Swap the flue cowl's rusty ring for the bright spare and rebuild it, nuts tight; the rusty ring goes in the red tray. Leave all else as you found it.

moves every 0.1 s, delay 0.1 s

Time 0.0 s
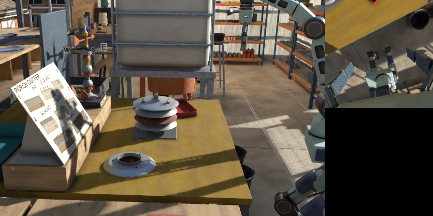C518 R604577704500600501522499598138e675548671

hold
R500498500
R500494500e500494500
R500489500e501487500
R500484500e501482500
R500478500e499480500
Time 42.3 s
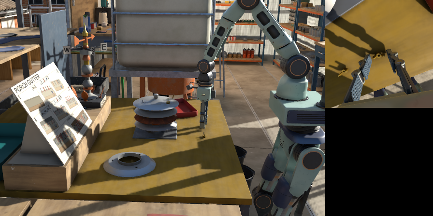C518 R557663680500600500525500597046e597517663

R500492500
R499483499e511492491
R497469498501499500500
R494458497501498500500
R488453494500497500500
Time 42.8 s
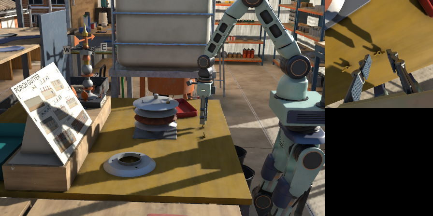C518 R557656680499600501524500597046e602513660

R481454492500495499500
R474456489500494499500
R470460486500494499500
R465465483500493500500
R462470482500493500500
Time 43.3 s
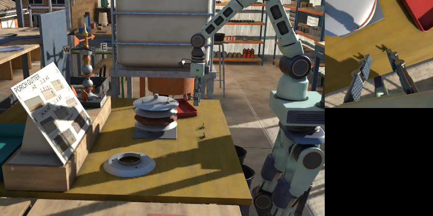C518 R546631675500600501516499599046e613507656

R459475481500494500500
R456479480500494500500
R456484479500495500500
R458489481499496500500
R468495486
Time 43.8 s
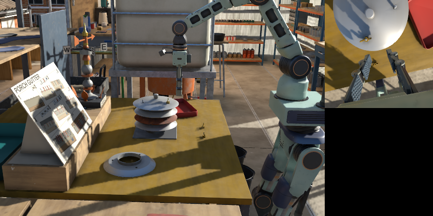C518 R524618664500600501504499600046e603513653

R479498491500499501500
R490499495
hold
hold
hold
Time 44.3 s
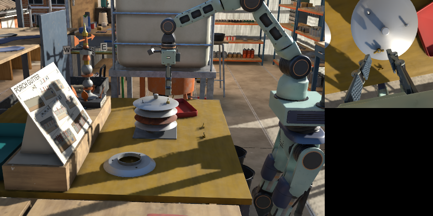C518 R514616659500600501502499600046e596518651

hold
R500508500500501500497
R499516500
R499520500500501500500
R500518500
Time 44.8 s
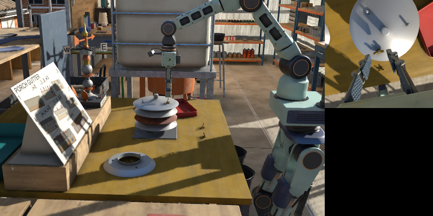C518 R514620659500600501503499600046e595519651

R501513500500500500497
R500506500
hold
hold
R500500501500500500479
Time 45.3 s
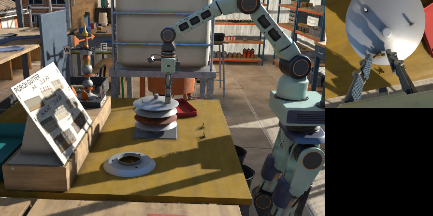C518 R513625659500600501503499600043e594520651

hold
R500500500
hold
R500500500500497500500
R500500500500481500500
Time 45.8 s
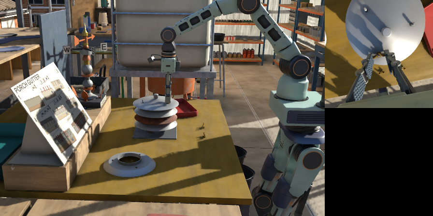C518 R514625659500600501503499600033e594520651

R500500500500463500500
R500500500500454500500
R500500500500457500510
R500500500499473500508
hold
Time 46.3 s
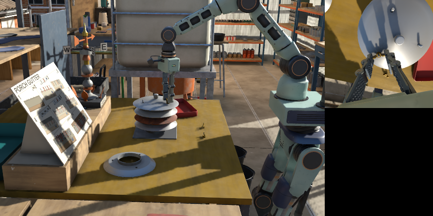C518 R514625659500600501446499584035e594520655

hold
R499500499
R494500495
R489501491
R488501490
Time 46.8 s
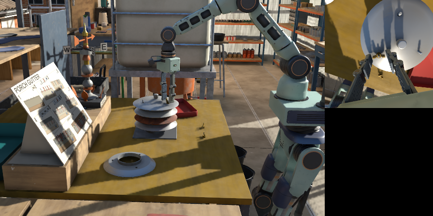C518 R513625659500600500438500579041e593520656

R491501493
R495500497
hold
hold
R500500500500500500460
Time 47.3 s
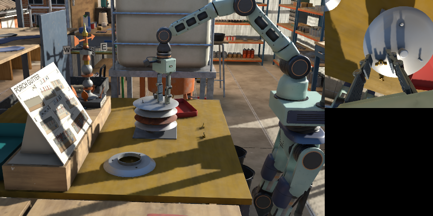C518 R509626655500600500438500579041e590523655

hold
hold
hold
hold
hold
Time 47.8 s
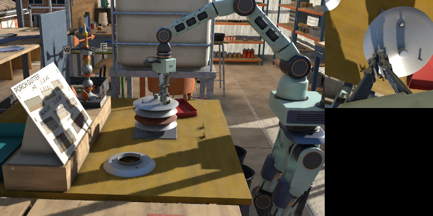C518 R509626655500600500438500579000e590523655

hold
hold
R509500494
R518500489
R524499495501501500500
R524499506
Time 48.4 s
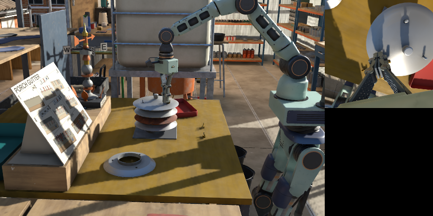C518 R512626653500600500438500579000e593521654

R519500517500501500500
R511499524
R498499525
R488500523500501499500
R479500517
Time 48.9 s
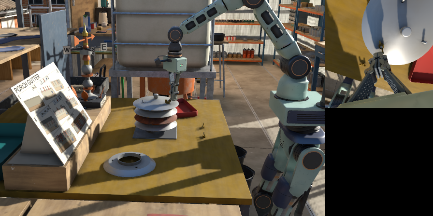C518 R520625661499600500439499579000e598516657

R474500507500501500500
R476500493
R480500484500501501500
R488500476500501501500e493507486
R499501474
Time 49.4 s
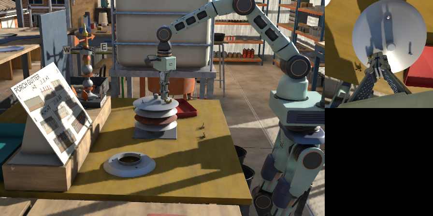C518 R508625663500600500441500581000e590523658

R511500476500501500500
R520500482500501500500
R524500493500501500500
R525500504500501500500
R521499515
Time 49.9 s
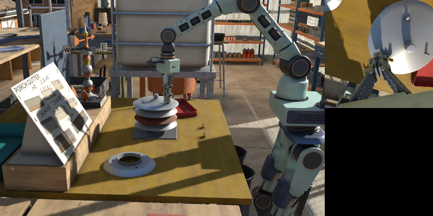C518 R514625653499600501442499582000e594519653

R514499523500501499500
R501499525
R491500525500501500500
R482500519
R476500510500501500500
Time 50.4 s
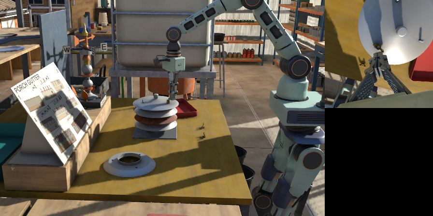C518 R518625663500600500443500582000e597517657

R475501496
R478501487500501500500
R485500478
R496500475501501500500
R508500475
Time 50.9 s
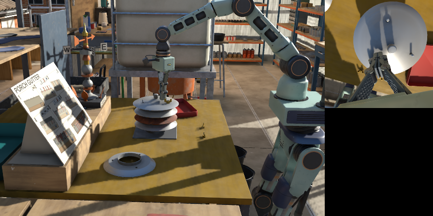C518 R507625661500600500445500583000e589524656

R517500479500501501500
R524499489
R526499501500501500500
R522499513
R516500521500501499500
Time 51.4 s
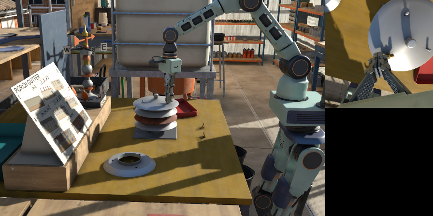C518 R516625653499600501446499584000e596518653

R505500525
R495500525500501499500
R484500521
R477500513500501500500
R475500500
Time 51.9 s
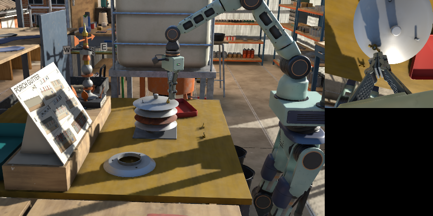C518 R517625665500600501447499585000e596518657

R476500489500501501500
R482500480
R493500475500501500500
R505500475
R514500478500501500500
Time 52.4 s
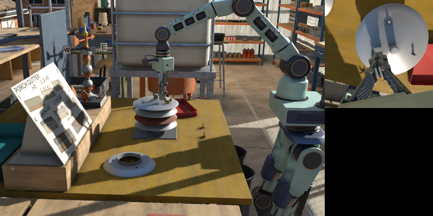C518 R507625659500600501449499586000e589524655

R522500486
R526499497500501500500
R524499510
R519500518
R508500524500501500500
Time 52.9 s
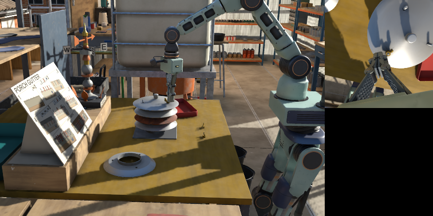C518 R518625654500600501450499586000e597517653

R497500526
R487500523500501499500
R479500516
R475500503500501500500
R475500492
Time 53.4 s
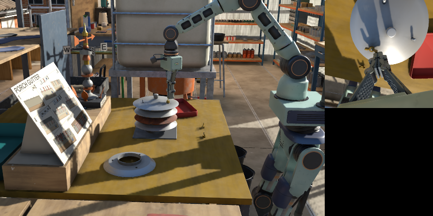C518 R515625666500600500451500587000e595519658

R480500483500501501500
R489501477e494506486
R502500475500501501500e502498485
R511499477
R514499484500501500500
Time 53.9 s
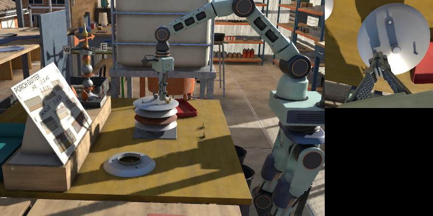C518 R508625657500600501452499588000e590523653

R512498494
R506493499
R501487501500500500526
R500489507
R503495514500500500540
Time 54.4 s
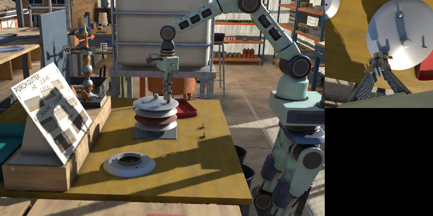C518 R512622653500600501453499588000e594520651

R504499515499500500540
R503500512
hold
R500500502
hold
